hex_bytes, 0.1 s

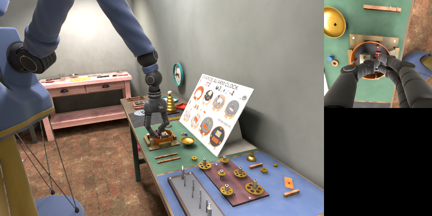R -48 427 912, -1 100 0, -95 -1 -31, 0, tips 0 -8 175, 15 9 178, -15 10 178. Base. Camera 1281, -2 32 95, 100 6 0

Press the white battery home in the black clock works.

7FD8047FB800800800FFF800800800800800800800800800800800800
